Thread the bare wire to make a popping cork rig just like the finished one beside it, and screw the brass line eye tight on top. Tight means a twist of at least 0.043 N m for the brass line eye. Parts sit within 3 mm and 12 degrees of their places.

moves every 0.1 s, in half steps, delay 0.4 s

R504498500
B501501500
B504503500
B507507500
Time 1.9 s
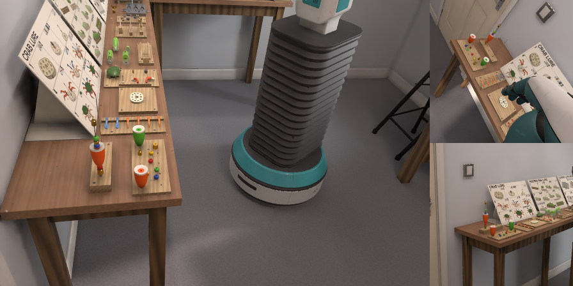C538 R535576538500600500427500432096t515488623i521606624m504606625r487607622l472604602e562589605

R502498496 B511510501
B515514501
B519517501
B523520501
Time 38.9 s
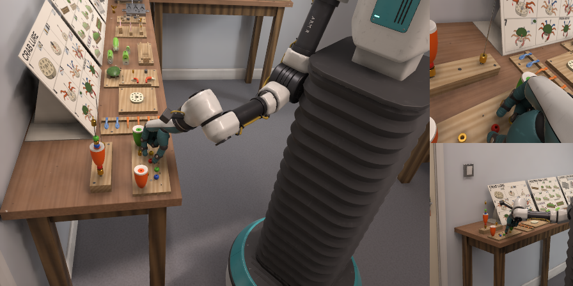C538 R475663440477594476427499568013t515527625i516566626m507544574r490540566l479539559e570621482

R502506500
R502506500
hold
R502498498t499501500
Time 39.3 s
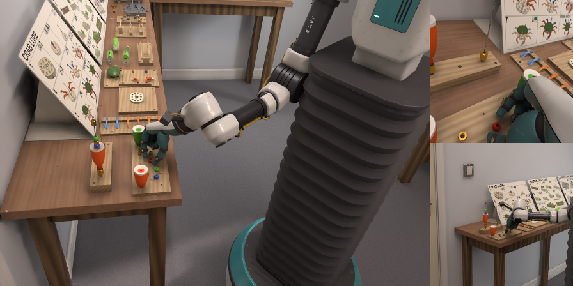C538 R475665440477594476427499568013t515527625i516566626m507544574r490540566l479539559e570621482

hold
hold
R502498500
hold
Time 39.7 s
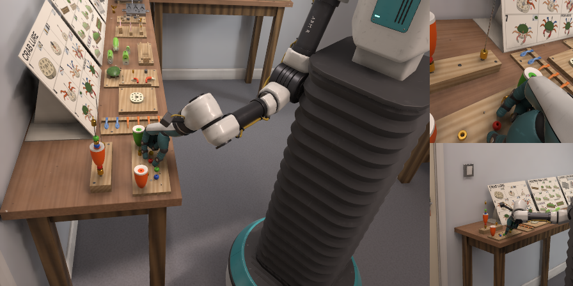C538 R475666440477594476427499568013t516527625i516566626m507544574r490540566l479539559e570621482

hold
hold
R502496500
Rt499501499
hold
Rt500500499
Rt500499501
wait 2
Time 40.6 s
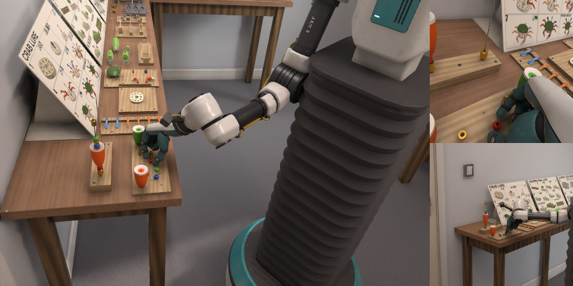C538 R475665440477594476427499568012t514528625i516566626m507544574r490540566l479539559e570621482

Rt501500500
R502496496
hold
hold
R502498500
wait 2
Rt500506500i500494500
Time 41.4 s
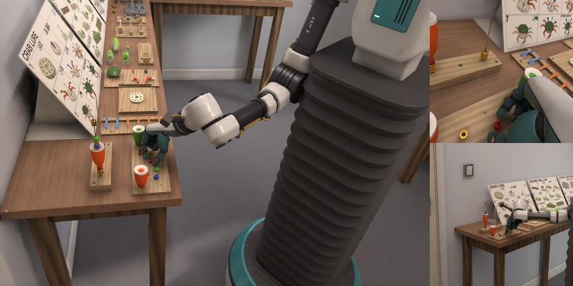C538 R475665440477594476427499568012t515528625i516566626m507544574r490540566l479539559e570621481

hold
Ri500494500
Rt500505500i501494500
Rt500505500i501494500
Rt499501499i500497499
Rt500505498i501494498m500500498r500500499l500501499
Rm500500497r500500497l500500498
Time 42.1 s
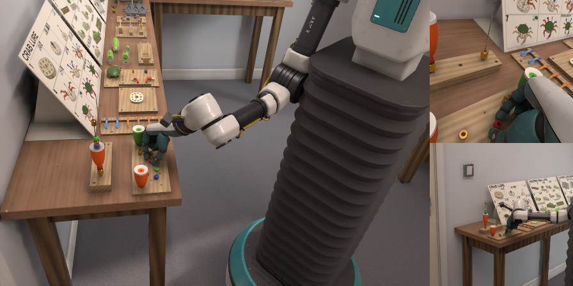C538 R475665440477594476427499568004t515533625i516560626m507544574r490540566l479539559e570621481

Rt501507498i501494498m500500497l501500497
Rm500500497r500500497l501500497
Rm500500497r500500497
Rm500500497
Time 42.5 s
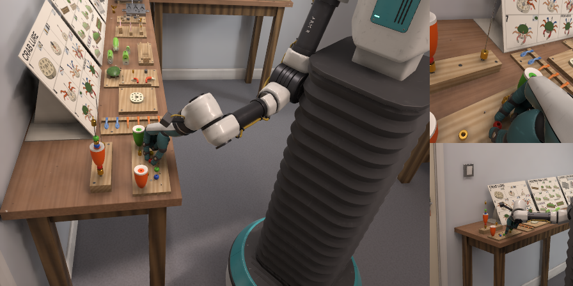C538 R475665440477594476427499568002t515534624i516558626m507544573r490540565l479539558e570621481

Rr500501498l500501499
R502496500
R502490500
R502484500
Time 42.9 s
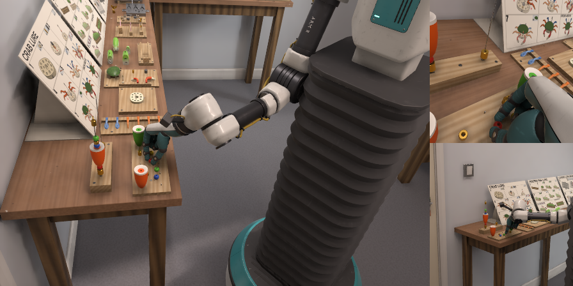C538 R475665440477594476427499568001t515535624i516557626m507544569r490540561l479539555e570621481

R500472500
R494460502498498500500
R482440505498494500500
R471424511500488500500
R461410512500478500500
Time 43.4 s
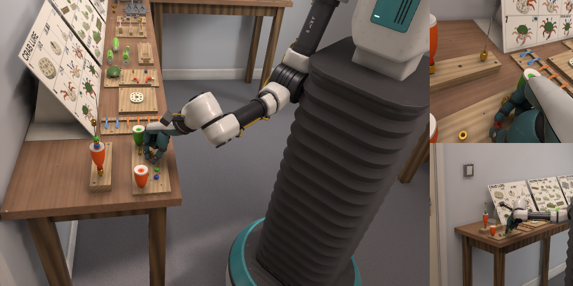C538 R475664440477594476426499568001t515535624i516557626m507544568r490541560l479540555e570621482

R457404514500468500500
R453400514500462500500
R453400516500460500500
R449400518500460500500
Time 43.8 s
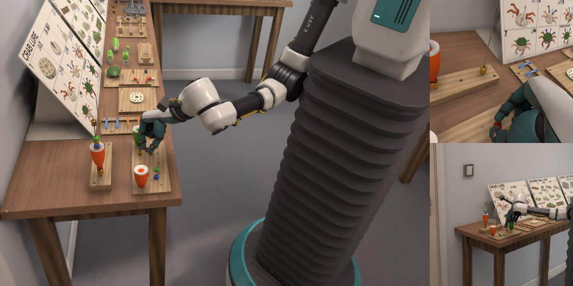C538 R471652441478594474423500564001t515535624i516557626m507544568r490541560l479540555e565620484

R447404518500462500500t502506499m500500499
R441418519500464500500
R439436519500468500500
R441460517500478500500
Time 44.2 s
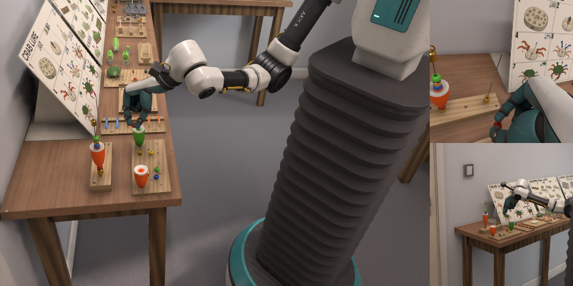C538 R461634444486594469409500542001t515535624i516557626m507544568r490541560l479540555e551616494

R449476512498488500500
R462488508
R474492505
R486494501
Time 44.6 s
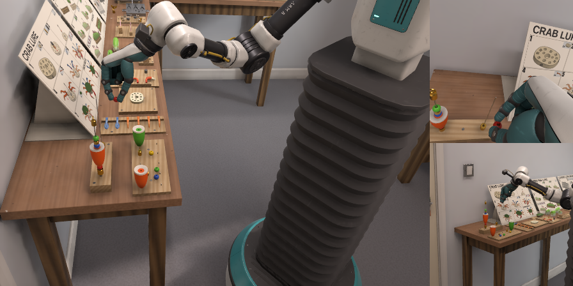C538 R448619448494594467402500519001t516535625i516557626m507544567r490541560l479540555e536606503

hold
R502496500
hold
hold
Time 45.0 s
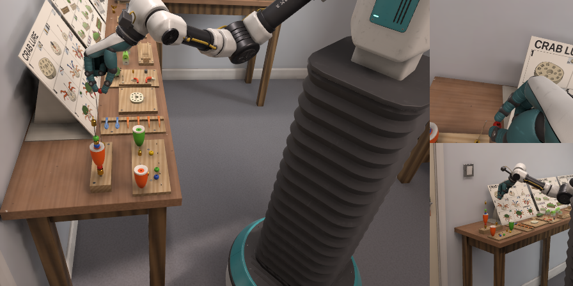C538 R442618449495594466401501517001t516535625i516557626m507544567r490541560l479540555e532603502

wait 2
R502496494
R503496488
R503498486
R501498488
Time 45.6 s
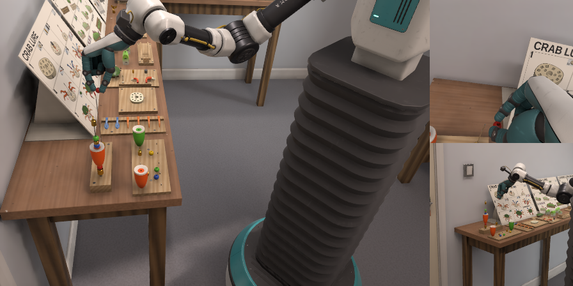C538 R442618449495594466401501517001t516535625i516557626m507544567r490541560l479540555e532603502

R501498488
R501498488
R501498488
R500500490
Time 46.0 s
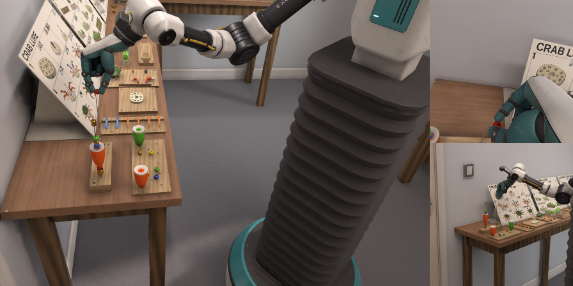C538 R442618447495594466401501517001t516535625i516557626m507544567r490541560l479540555e532603500

R502504494
R504506496
R504506498
R502508498
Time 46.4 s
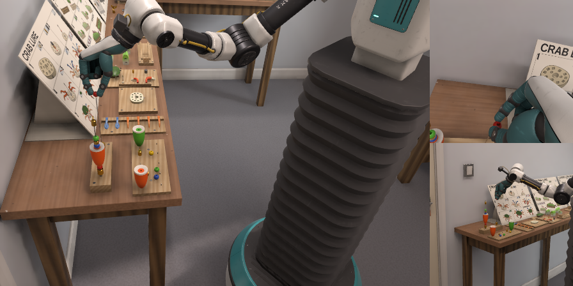C538 R441618445495594466401501517001t516535625i516557626m507544567r490541560l479540555e532603497

R502508498
R502506500
R502506500
R502508500
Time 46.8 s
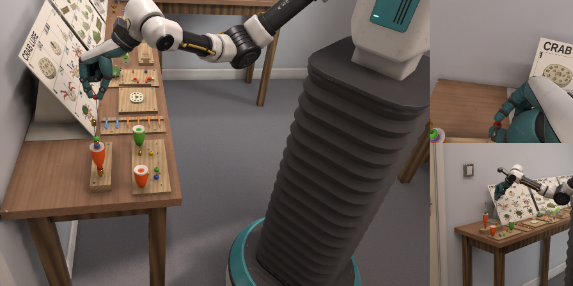C538 R441621444495594466401501517001t516535625i516557626m507544567r490541560l479540555e533604496

R502504500
hold
hold
hold
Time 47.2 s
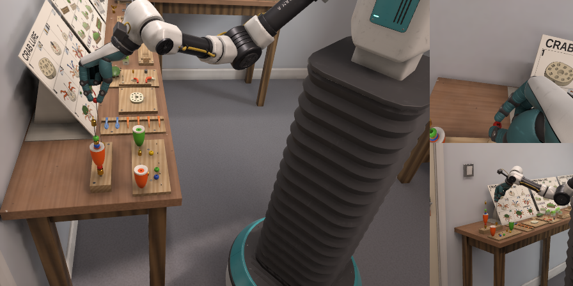C538 R441623444495594466401501517001t516535625i516557626m507544567r490541560l479540555e534605496

hold
hold
R504494502
hold
R504496500
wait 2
R504514500
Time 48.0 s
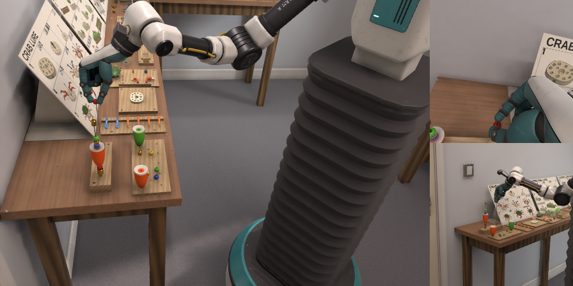C538 R441623444495594466401501517001t516535625i516557626m507544567r490541560l479540555e534605496

R504534500
R504552502
R502558502
R504566500
R506568498500500502500
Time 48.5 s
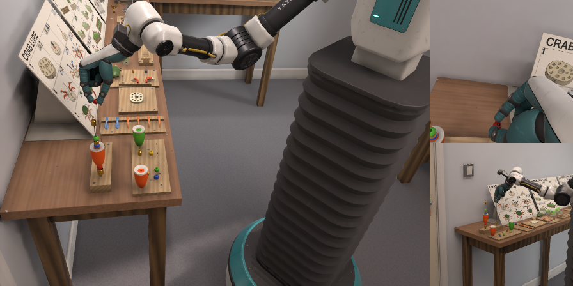C538 R441625444495594466401501517001t516535625i516557626m507544567r490541560l479540555e535606496

R506566498
R504566498
R502556498
R502546500
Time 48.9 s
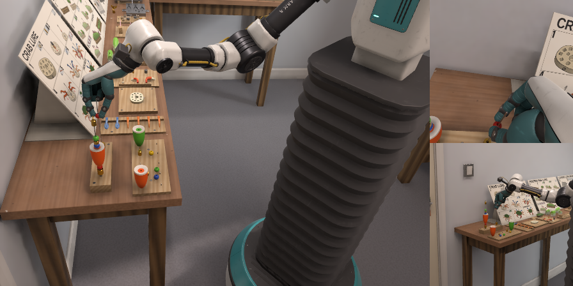C538 R441639445495594466401500517001t516535625i516557626m507544567r490541560l479540555e538608496

R502534500
R502524502t499505499
R502510502t499501499l500500499
Rt499500500
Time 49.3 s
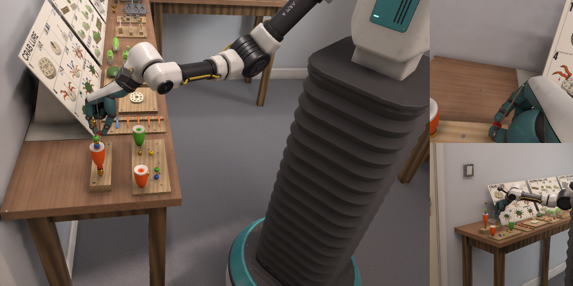C538 R441650444495594466401500517001t516535625i516557625m507544567r490541560l479540555e541610494

hold
Rt499501500i500499500
hold
Rt499499500i500501500m500500501l500500501
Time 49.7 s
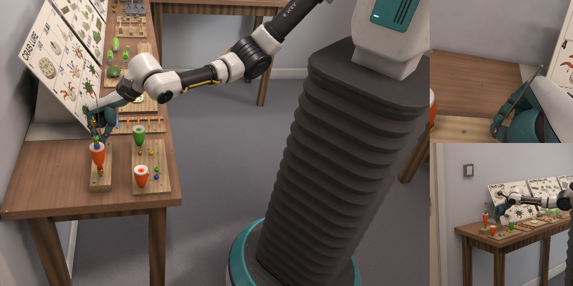C538 R441654444494594466401500517000t517540623i517553624m507544567r490541560l478540554e541610493

Rt499490501i499511501m500500502r500500502l500500502
Rt498480501i498521501m499501504l500499504
Rt498478501i498523501m499501504l501499504
Rt499485500m500500502r500500502l501499504
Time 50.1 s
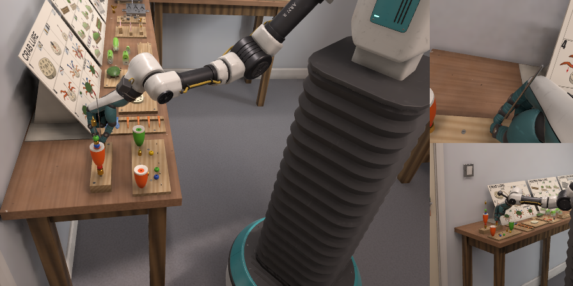C538 R441654445494594466401500517000t517540623i517552624m507544567r490541560l478540554e541610493

Rt500493500m500500502r500500502l500500502
Rr500500502l500500501
Rm500499502r500500502
Rm500499502
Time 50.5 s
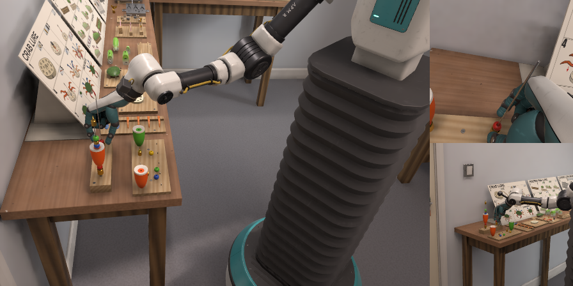C538 R441655445494594466401500517027t514519625i515576625m506545572r490541562l479539558e541610493

Rr500499501
R504492506r500499501
R507482516
R521474531
R540468544
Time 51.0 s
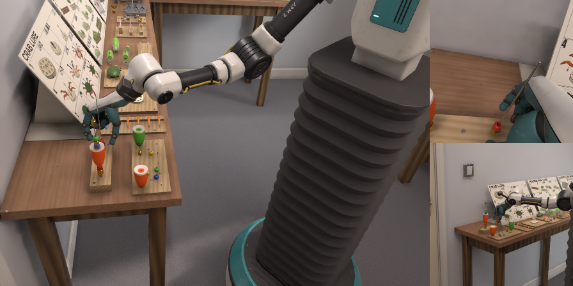C538 R441655445494594466401500517030t515516625i515578625m506544574r490541565l479539559e541610493

R564472535
R584480510
R587492472502498500500
R575496437
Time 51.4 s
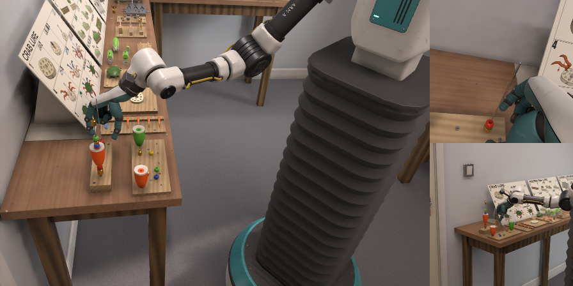C538 R446650451494594466401500517030t515516625i515578625m506544574r490540566l479539559e543611501

R558496411504500498500
R549496400508500496500
R541496402510500496500
R538498412508500498500
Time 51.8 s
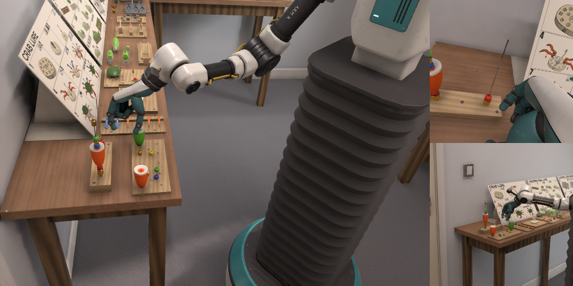C538 R461649445494594467401499516030t515516625i515578625m506544574r490540566l479539559e553616504

R531498425506500500500
R527496439506500500500
R520494453
R518496467504500500500
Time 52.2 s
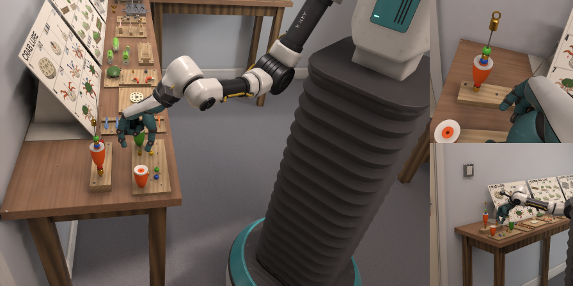C538 R469649427495596472401500517030t515516625i515578625m506544574r490540566l479539559e560619484

R511496480
R506496490
hold
hold
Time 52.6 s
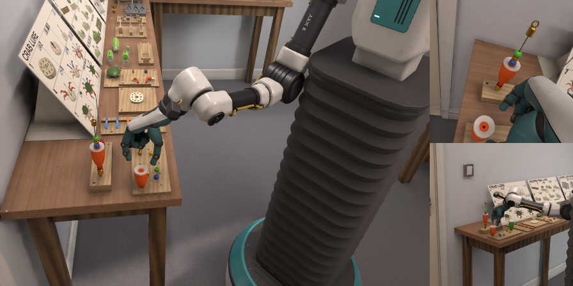C538 R472649418495597475401499517030t515516625i515578625m506544574r490540566l479539559e564617473

hold
R500506496
R496514492498500498500
R496520492
R498520496
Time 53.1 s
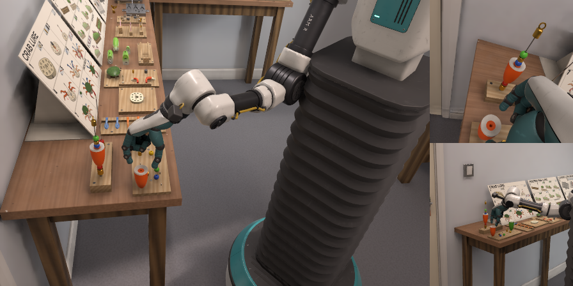C538 R473649418495597475401499517030t515516625i515578625m506544574r490540566l479539559e564617472

R504520498
R506518500
R506510500
hold
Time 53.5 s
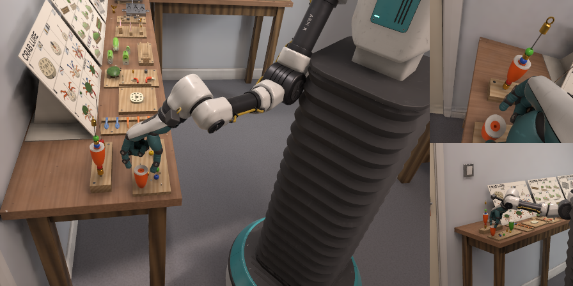C538 R472652416496597475401501517030t515516625i515578625m506544574r490540566l479539559e563617471

hold
hold
Rt500505500i500495500
hold
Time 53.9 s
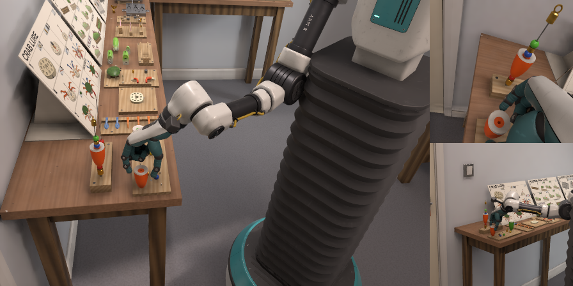C538 R472655416496597475401501517029t515516625i515578625m506544574r490540566l479539559e564617472

Rt500505500i500495500
Rt500505500i500495500
R502496500t500505500i500495500
Rt500505500i500495500
Rt500502500i500499500
Rt501504499i501496499m500500499
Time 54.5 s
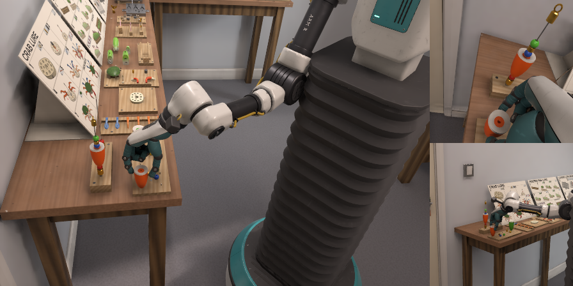C538 R472655416496597475401501517021t515522625i515572625m506544574r490540566l479539559e564617472

Rt501508498i501491498m500500497r500500497l500501498
Rt501510497i501489497l501500497
Rt500510498m500500497r500500497l501501497
Ri501490498m500500497r500500497l501501498
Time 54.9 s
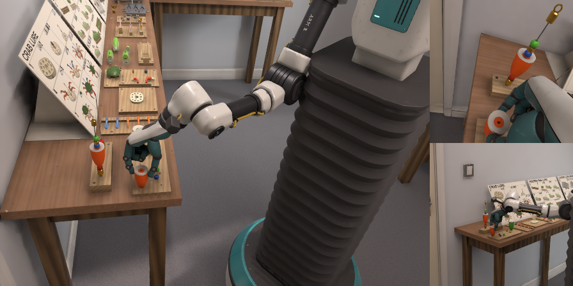C538 R472655417496597475401501517018t515524625i515570625m506544574r490540566l479539559e564617472

Rm500500497r500500497l501500498
Rt501511498m500500497r500500497l500500498
hold
Rm500500497r500501497l500500498
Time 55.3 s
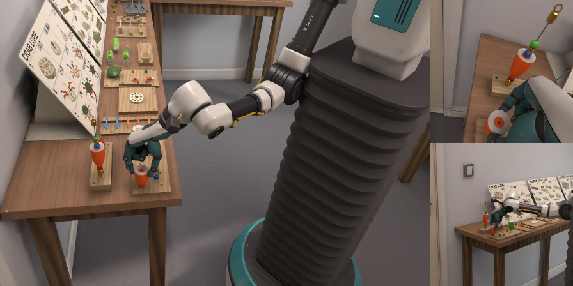C538 R472655417496597475401501517017t515525624i515569625m506544570r490540562l479540556e564617472

R502490500
R502484502t501510498m500500497l500501498
R502470502m500500497r499501498l500501498
R500456506
R491438516
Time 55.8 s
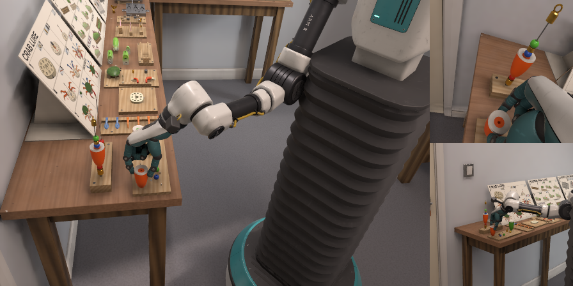C538 R472655417496597475401501517016t515525624i515569625m506544566r491541558l479540553e564617472

R483424527m500501499r500502499l500501499
R468412543
R455410554
R449410566
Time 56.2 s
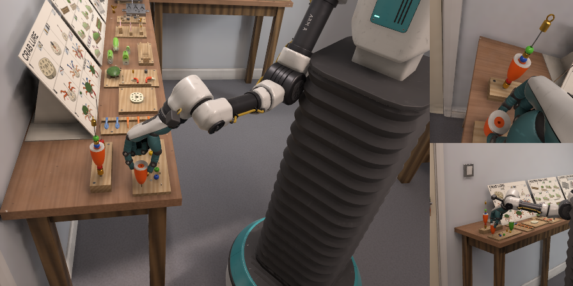C538 R471648418496597474401501517016t515525624i515569625m506544563r490541556l478541551e562617472

R451412572500500502500
R453414574
R453414574
R453418566502500500500
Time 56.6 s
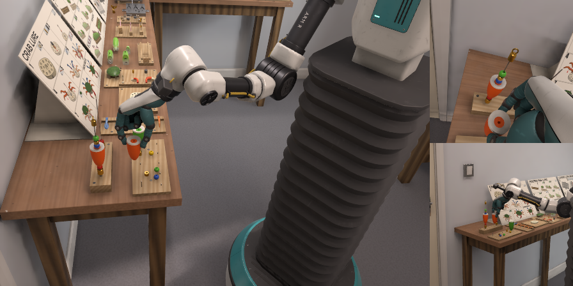C538 R463631428496597474401500517017t515525624i515569625m506545562r490543556l478542551e552614479

R453428558
R454444544
R456458532
R463474518
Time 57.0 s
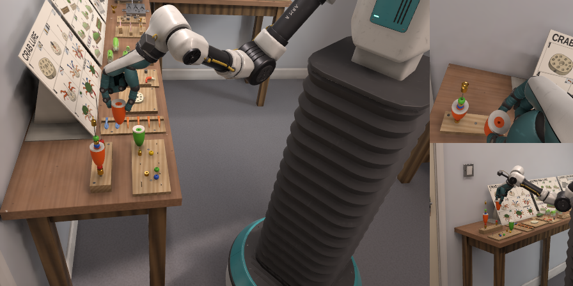C538 R454617441495597474401500517017t515525624i515569625m506545562r490543556l478542551e538608491

R471486511
R486492505
hold
R502496500
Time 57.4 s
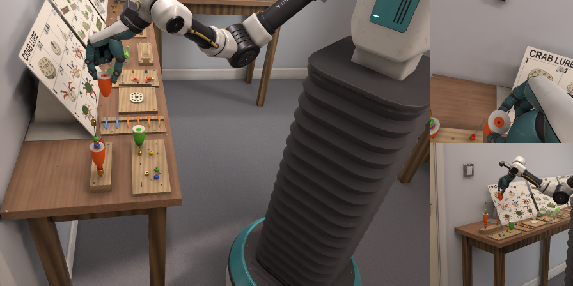C538 R444607449496597475401500517017t515525624i515569625m506545562r490543556l478542551e530601496

hold
hold
hold
hold
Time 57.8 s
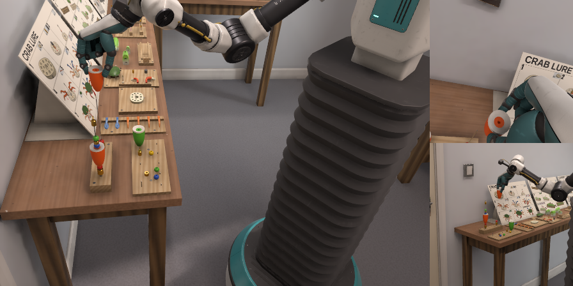C538 R442607450495597475401500517017t515525624i515569625m506545562r490543556l478542551e528600496

R504498498
hold
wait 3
R502496494
R502496490
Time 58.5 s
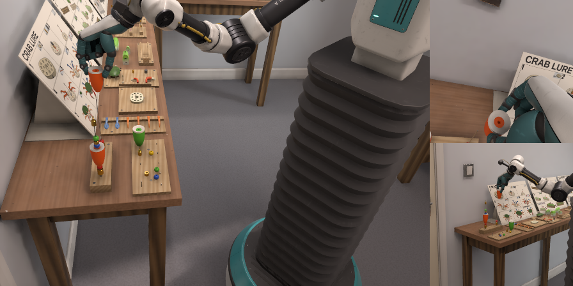C538 R442607450495597475401500517017t515525624i515569625m506545562r490543556l478542551e529600496

R503496486
R505496486
R503498486
R501500488
R500500490
R502502490
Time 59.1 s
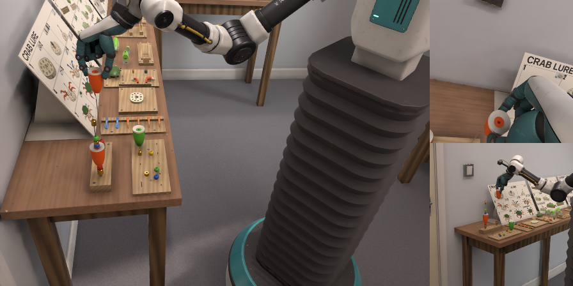C538 R442607448495597475401500517017t515525624i515569625m506545562r490543556l478542551e529600493

R502504492
R502506496
R504506498
R504508500
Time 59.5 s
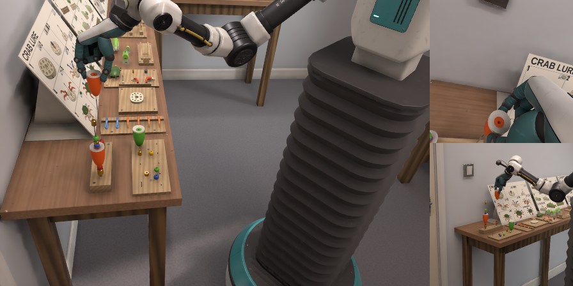C538 R441608445495597475401500517017t515525624i515569625m506545562r490543556l478542551e529600490

R504508500
R502508502
R502508500
R502506500
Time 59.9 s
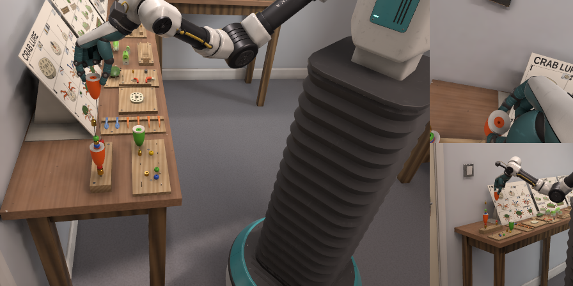C538 R442610445495597475401500517017t515525624i515569625m506545562r490543556l478542551e530601490

R504502500
R504498500
hold
hold
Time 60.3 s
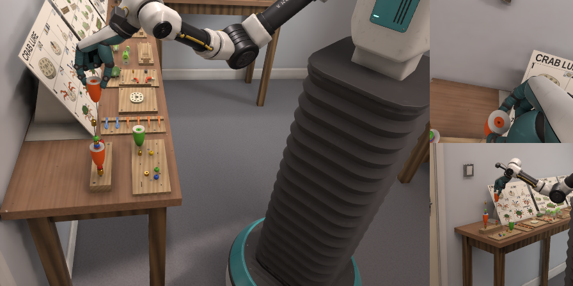C538 R441612445495597475401500517017t515525624i515569625m506545562r490543556l478542551e531601490

R502516498
R502538498
R504560498
R504568500
R506574502
